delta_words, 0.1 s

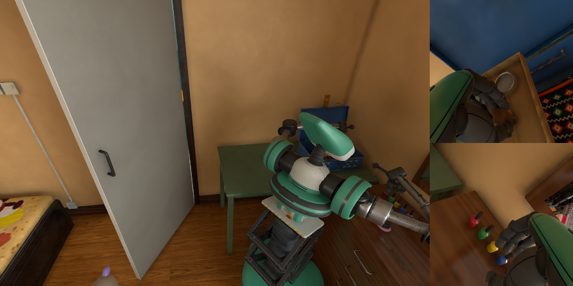R 962 915 881, 6 100 3, 87 -7 49, 35, tips 15 21 124, 21 71 125, 4 72 125, -13 72 121, -28 74 110. L 792 885 1357, -3 100 6, 22 7 -97, 17, tips 15 -31 124, 21 -61 125, 3 -65 125, -12 -58 122, -28 -60 109. Base. Camera 1080, -1 54 84, 100 3 0

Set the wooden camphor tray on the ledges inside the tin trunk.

R right 0 tipaway 0 open 1t500500500m500499500r500500500 L right 31 down 4 away 8 tipaway 0 close 15t501483494i499510497m501508497l500499500 B500500500
